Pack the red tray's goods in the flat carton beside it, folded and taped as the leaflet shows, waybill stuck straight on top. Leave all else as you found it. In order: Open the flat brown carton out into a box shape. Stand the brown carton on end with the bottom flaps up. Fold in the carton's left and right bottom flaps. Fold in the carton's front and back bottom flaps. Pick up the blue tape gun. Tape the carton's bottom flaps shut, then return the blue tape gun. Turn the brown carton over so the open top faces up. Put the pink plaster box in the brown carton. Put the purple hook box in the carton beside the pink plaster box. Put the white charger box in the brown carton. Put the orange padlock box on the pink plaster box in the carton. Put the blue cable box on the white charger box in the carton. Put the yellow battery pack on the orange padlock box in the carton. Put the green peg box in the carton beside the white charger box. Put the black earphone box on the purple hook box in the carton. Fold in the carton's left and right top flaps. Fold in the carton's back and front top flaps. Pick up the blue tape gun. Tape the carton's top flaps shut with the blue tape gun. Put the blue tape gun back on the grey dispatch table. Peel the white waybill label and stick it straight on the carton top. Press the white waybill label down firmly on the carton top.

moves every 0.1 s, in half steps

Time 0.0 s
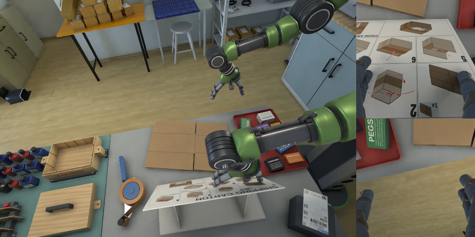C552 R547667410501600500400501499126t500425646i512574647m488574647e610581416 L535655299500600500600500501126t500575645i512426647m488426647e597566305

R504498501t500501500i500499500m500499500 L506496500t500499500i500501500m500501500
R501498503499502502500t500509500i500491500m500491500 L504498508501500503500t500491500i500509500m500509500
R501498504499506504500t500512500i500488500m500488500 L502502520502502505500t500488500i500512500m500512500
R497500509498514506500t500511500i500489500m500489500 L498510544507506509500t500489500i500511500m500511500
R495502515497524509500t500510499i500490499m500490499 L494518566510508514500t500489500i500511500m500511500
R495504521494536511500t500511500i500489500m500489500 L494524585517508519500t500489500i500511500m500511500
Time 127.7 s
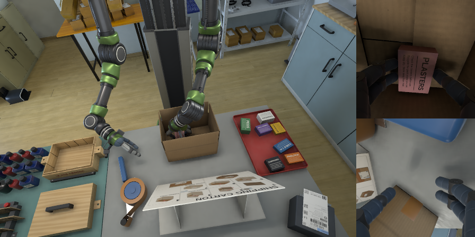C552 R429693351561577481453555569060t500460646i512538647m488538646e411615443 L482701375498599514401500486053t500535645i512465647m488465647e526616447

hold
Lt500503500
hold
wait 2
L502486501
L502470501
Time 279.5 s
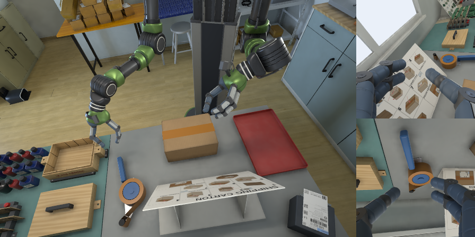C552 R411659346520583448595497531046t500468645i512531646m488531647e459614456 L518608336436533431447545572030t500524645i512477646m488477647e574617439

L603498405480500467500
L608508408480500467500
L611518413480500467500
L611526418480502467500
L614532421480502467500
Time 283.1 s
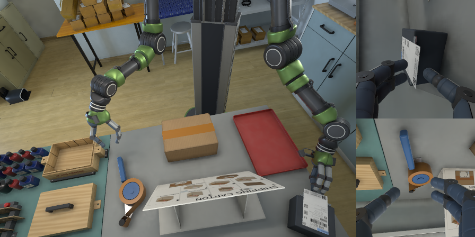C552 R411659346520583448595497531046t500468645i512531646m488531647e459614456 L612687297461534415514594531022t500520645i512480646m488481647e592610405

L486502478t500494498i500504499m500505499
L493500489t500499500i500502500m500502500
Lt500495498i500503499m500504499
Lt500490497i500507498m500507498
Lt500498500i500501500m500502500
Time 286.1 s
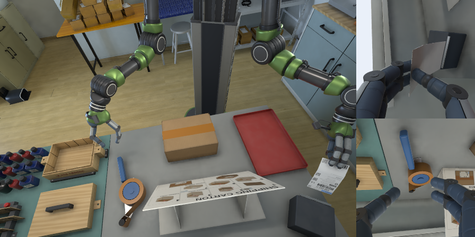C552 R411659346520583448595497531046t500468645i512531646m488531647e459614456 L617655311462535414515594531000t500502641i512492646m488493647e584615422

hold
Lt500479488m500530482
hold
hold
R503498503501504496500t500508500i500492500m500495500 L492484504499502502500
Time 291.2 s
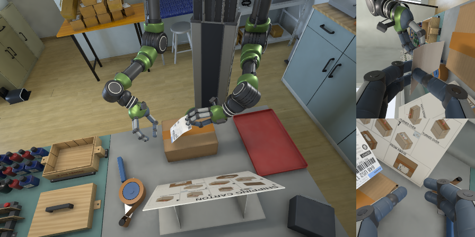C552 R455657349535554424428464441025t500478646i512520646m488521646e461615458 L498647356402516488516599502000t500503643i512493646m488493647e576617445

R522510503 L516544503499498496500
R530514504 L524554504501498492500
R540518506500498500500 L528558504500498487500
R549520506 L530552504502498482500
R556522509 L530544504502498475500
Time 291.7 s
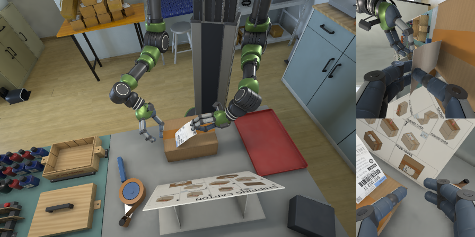C552 R462661350536555424429464440025t500478646i512520646m488521646e463615460 L503658357404524487524597503000t500503643i512493646m488493647e576617446

R560522510 L526538505504500470500
R562522511 L521534505504500465500
R560522510 L514532503504500465500
R558520510 L508530501504500465500i500531478
R556520509 L504526501505500468500
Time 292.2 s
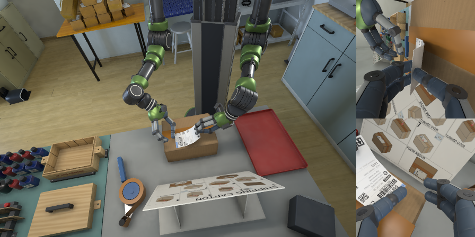C552 R475666352536555424429464440025t500478646i512520646m488521646e467616465 L507666357412546488546589505000t500503643i512493646m488493647e576617444

R556518509 L501522503505500472500
R552518510 L499518502504500476500
R550518509 L499514502502500482500
R548518508 L497510501501500485500
R547522510 L499508502501500490500
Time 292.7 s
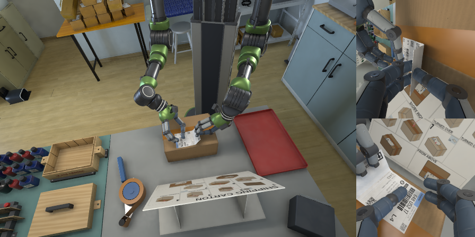C552 R485670353536555424429464440025t500478646i512520646m488521646e469617468 L507670357420559489559581507000t500503643i512493646m488493647e575617441

R544522509
R539524509
R533522507 Li500531477m500533477
R530520506
R523518506
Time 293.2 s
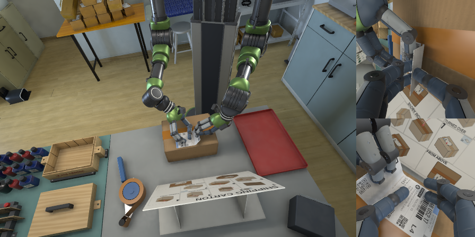C552 R492674354536554424429463440021t500483644i512520646m488521646e470617469 L507670357421561490560580508000t500503643i512493646m488494647e575617440

R518518504t500496501
R511516504t500492502 Lt500491496i500517490m500518490
R508512503t500489503 Lt500499500i500500501m500500501
R506510502t500486504 Lt500501500i500498500m500498500
Rt500484505 Lt500503500i500497500m500497500
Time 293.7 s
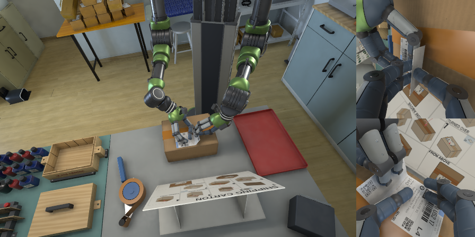C552 R494675354536554424429463440016t500487642i512520646m488521646e470617469 L506670357421561490560580508000t500505643i512491647m488491648e575617440

Rt500482505 Lt500504500i500497499m500497499
Rt500480506 Lt500509501i500493500m500492499
Rt500478506 Lt500512502i500494500m500493499
Rt500477506 Lt500514502
Rt500476505 Lt500513503m500498500
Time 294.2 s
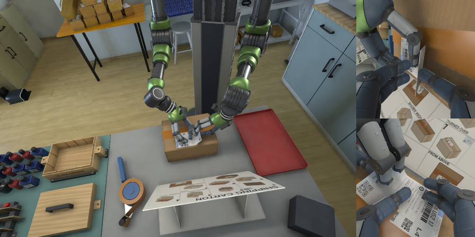C552 R494674354536554424429463440019t500485643i512520646m488521646e470617469 L507670357421560490560580508012t500514643i512484646m488484646e575617440

Rt500475505 Lt500512503
Rt500474505 L496500501t500510503
Rt500474505 L494496500t500509503
Rt500473505 L490490499
Rt500473504 L487482500t500505502
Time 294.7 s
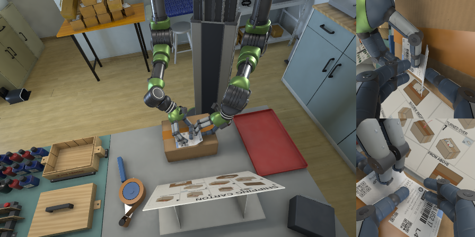C552 R494674354536553423429463441022t500481645i512520646m488521646e470617469 L506669357421561490560580508021t500522646i512484646m488484647e575617440

Rt500472504 L488474498t500503502
Rt500472504 L496468501500500500500t500500502
Rt500472504 L504462501t500498501
L512458502t500494499
Rt500474503 L518454502t500489497
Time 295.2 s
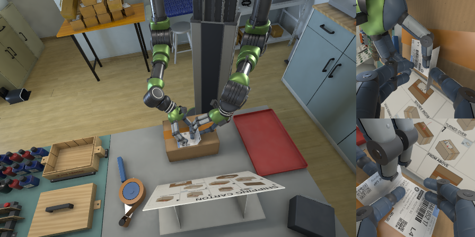C552 R494673353537553423428464441029t500474647i512520646m488521646e470617469 L505663357421561490560579508032t500533650i512484646m488484647e575617440

Rt500477502 L521450501t500484496
L519450500t500478494
Rt500485501 L517454500t500472493
Rt500489501 L515460499t500466490
Rt500491501 L511468498t500463488
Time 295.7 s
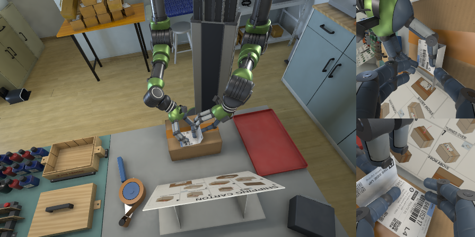C552 R495671353539552424427466440034t500469647i512520646m488521646e470617469 L507658358421560490559580508035t500536650i512484646m488484647e576617441

Rt500493501 Lt500461486
Rt500492502 Lt500461484
Rt500490502 Lt500464484
Rt500487503 Lt500474487
Rt500486503 Lt500503503
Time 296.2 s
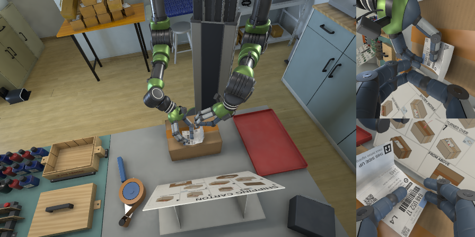C552 R494674354537553424428465440025t500478645i512520646m488521646e470617469 L508655358421560489560580508000t500495634i512484646m488484647e575617441

Lt500518510
L503502499t500520510
L503504499t500514506
hold
Rt500484503
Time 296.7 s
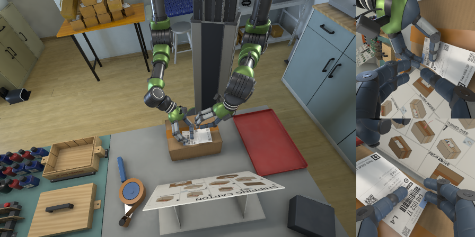C552 R494674354537553424428464440025t500479645i512520646m488521646e470617469 L509655357421561489560580508015t500516645i512484646m488484647e575617441

hold
hold
R505516504 L508498501t500509500i500492500m500492500
R509516505 L520496503t500517500i500483500m500483500
R513514506 L539494505t500521500i500479500m500479500
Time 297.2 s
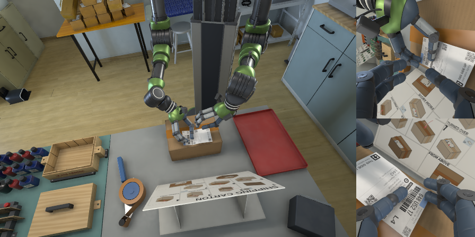C552 R494674354537553424428464440024t500479645i512520646m488521646e470617469 L510655358421561489560580508035t500527646i512475647m488474647e576617441

R518510508t500483503 L554492508
R523508508t500482504 L566488510
R528504510t500481504 L574488513
R535504510 L576486514
R542504513t500482503 L576486514
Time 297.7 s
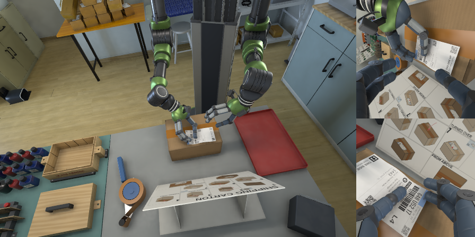C552 R498673355536554424428464440027t500476647i512520646m488521646e470617470 L524653360421560490560580508059t500539646i512462646m488462647e576616447

R557506513 L574484513
R563508513t500485502 L573482510
R561510513t500488501 L564484510
R549510511t500489501 L554486508
R521510507t500490501 L536490506
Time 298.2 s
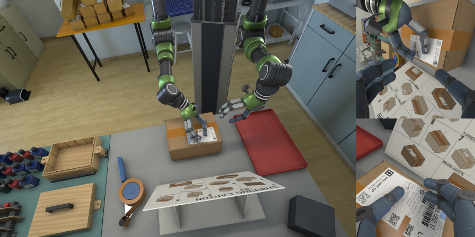C552 R509673356536554424428464440030t500474647i512520646m488521646e471617472 L537650362421560489560580508059t500539646i512462646m488462647e574616451

R491510501t500490501 L522494503
R461510497t500491501
R438510495t500493501
R421512496t500498500
R415514494t500501500
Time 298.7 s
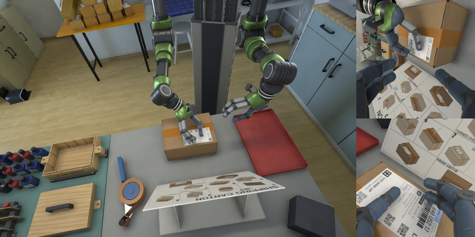C552 R501672355537553424428465440036t500468647i512520646m488521646e471617471 L540649362421560489560580508059t500539646i512462646m488462647e574616451

R413514493t500504500
R418512493t500505500
R431506493t500506500
R447496494t500499499i500507500m500506500 L500500500
R467474497t500488499i500515500m500515500 L506498502
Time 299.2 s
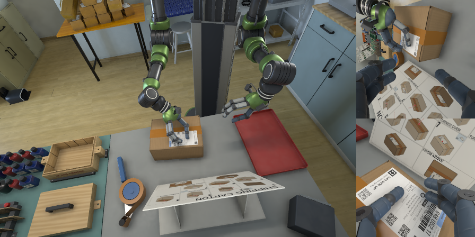C552 R487673353537554424429465440034t500472646i512523646m488523647e469617468 L539649362421561490560580508059t500539646i512462646m488462647e574616451

R485446501t500482498i500517500m500516500 L511496504
R501418503t500488499 L523494506
R511406506t500496500 L531492509
R513414505t500502500m500503500 L530494506
R509432503 L523496506
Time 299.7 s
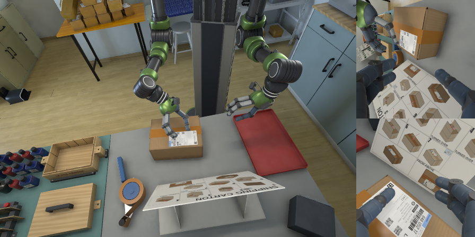C552 R487657354536555424429464440061t500460646i512538646m488537647e470617470 L544648363421560489560580508059t500539646i512462646m488462647e573616452

R506460502 L514498503
hold
hold
hold
hold
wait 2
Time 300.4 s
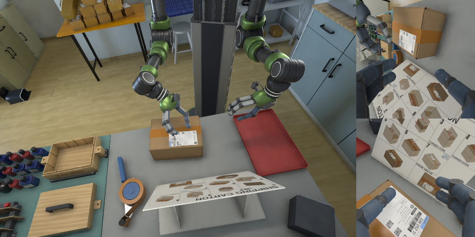C552 R488653354536555424429464440060t500461645i512538646m488538647e470617471 L545648363421561490560580508059t500539646i512462646m488462647e572616452

L499498504
hold
R499498502
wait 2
R504512499
R509528499
R517552495
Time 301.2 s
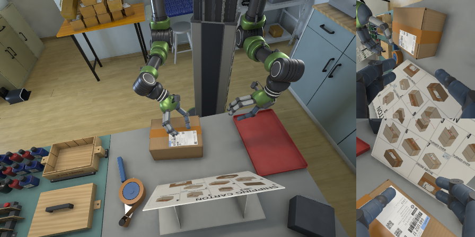C552 R488655353536555424429464440060t500461645i512538646m488538647e470617470 L545648363421561490560580508059t500539646i512462646m488462647e572616452

R519566494
R517572493
R512566496
R506556500
R504546501
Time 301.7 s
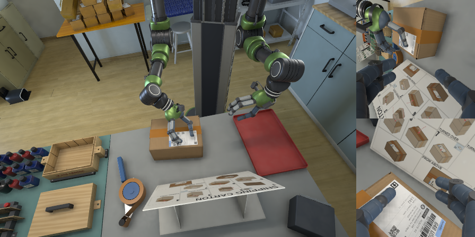C552 R491669352536554424429464440060t500461645i512538646m488538647e470617468 L545648363421561490560580508059t500539646i512462646m488462647e572616452

R501536503
R501524503
hold
R499514504
Rt500497501
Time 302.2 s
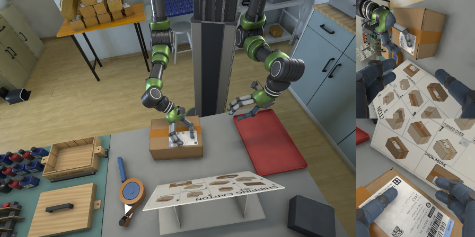C552 R492672352537554424429464440057t500464645i512538646m488538647e470616467 L545648363421561489560580508059t500539646i512462646m488462647e572616452

Rt500496501
Rt500495501
hold
R497512501t500494501
hold
Rt500493501
hold
R497506501t500492501
